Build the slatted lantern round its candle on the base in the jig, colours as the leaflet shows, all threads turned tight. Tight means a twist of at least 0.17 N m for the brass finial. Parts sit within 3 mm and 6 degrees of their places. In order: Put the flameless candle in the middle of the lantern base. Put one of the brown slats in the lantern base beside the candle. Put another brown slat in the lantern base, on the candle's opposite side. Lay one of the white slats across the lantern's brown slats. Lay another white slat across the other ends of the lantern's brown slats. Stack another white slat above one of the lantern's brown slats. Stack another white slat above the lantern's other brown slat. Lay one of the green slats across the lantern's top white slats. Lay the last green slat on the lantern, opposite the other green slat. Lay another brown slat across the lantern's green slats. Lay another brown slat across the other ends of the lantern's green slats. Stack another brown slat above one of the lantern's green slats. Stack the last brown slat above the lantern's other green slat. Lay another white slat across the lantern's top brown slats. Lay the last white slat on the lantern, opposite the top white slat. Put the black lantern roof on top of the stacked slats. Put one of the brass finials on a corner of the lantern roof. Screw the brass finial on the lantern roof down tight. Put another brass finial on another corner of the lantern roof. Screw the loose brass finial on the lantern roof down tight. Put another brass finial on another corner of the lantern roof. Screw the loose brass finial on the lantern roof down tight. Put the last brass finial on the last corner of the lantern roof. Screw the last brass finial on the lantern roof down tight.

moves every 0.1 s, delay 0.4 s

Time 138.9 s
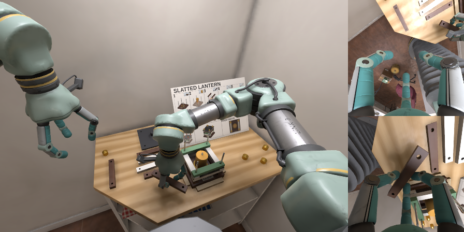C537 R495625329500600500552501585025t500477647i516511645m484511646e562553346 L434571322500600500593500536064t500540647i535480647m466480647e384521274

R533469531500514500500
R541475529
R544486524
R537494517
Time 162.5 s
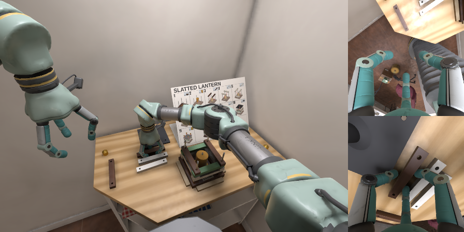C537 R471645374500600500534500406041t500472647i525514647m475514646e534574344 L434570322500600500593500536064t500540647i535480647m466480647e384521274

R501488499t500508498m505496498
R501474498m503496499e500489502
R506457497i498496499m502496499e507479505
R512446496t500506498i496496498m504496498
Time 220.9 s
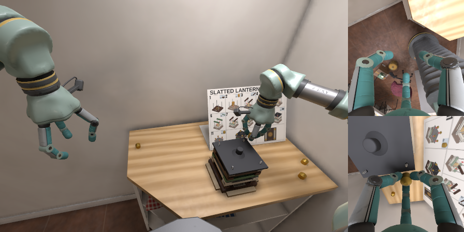C537 R576608364500600500546500589019t500483646i516509646m485509646e621553309 L434572322500600500593500536064t500540647i535480647m465480647e383522274

R498499499
R496499498
R494500498
R493500497
R493500497
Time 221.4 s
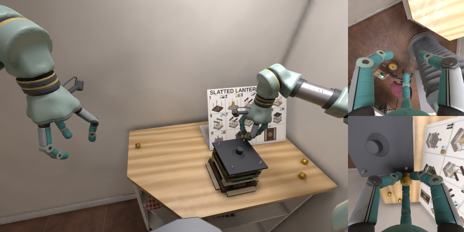C537 R575608365500600500541500591019t500483646i516509646m485509646e620553311 L434572322500600500593500536064t500540647i535480647m465480647e383522274

R493500497i493495497m508495496
R494501498
R496503498
R498504499
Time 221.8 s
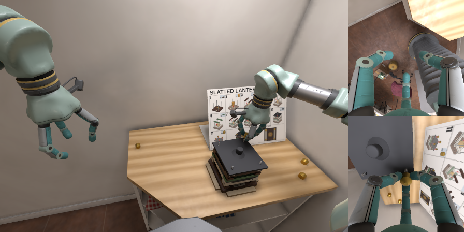C537 R573609364500600500541500591019t500483646i516509646m485509646e619553311 L434572322500600500593500536064t500540647i535480647m465480647e383522274

R499505499
R500505499
R500504498
R500504498
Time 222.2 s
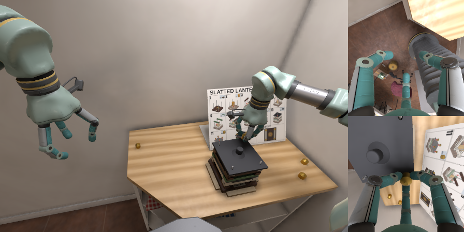C537 R571610364500600500541500591020t500482646i516509646m485509646e619554312 L434572322500600500593500536064t500540647i535480647m465480647e383522274

R499503498
hold
hold
R499500499500522500500t500508497i490495496m509493495
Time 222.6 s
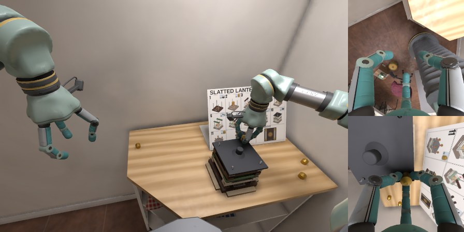C537 R571612364500600500541500591020t500482646i516509646m485509646e619554312 L434572322500600500593500536064t500540647i535480647m465480647e383522274

R499499499500545500500t500513494i484491492m515490491
R499499499500561500500t500513493i483491491m516489490
R499499499500564500500t500513493
R499499499500564500500
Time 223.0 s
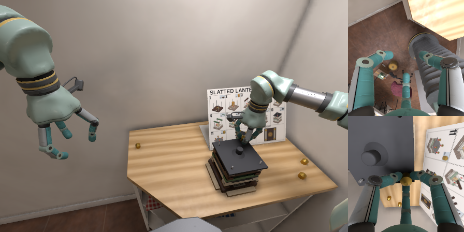C537 R571613364500600500541500591019t500483646i516509646m485509646e619555312 L434572322500600500593500536064t500540647i535480647m465480647e383522274

R499499499500564499500
R499499499500564499500
R499499499501564500500e499501502
R499499499501564500500
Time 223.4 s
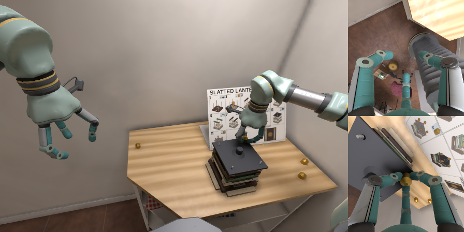C537 R571613364500600499592500538018t500483645i515509646m485508646e619556312 L434572322500600500593500536064t500540647i535480647m465480647e383522274

R500498500501564500500
R500498500500564500500
R500498500500565500500
R500498500500565500500
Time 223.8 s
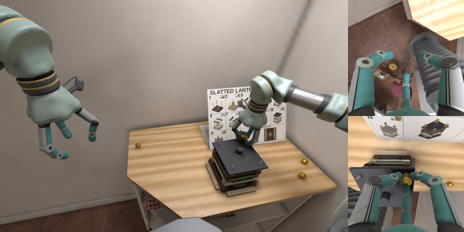C537 R571613364500600500591500458018t500483645i515509646m485508646e619557313 L434572322500600500593500536064t500540647i535480647m465480647e383522274

R500498499500564500500
R500498499500564500500
R500498499500564499500
R500498499500564499500
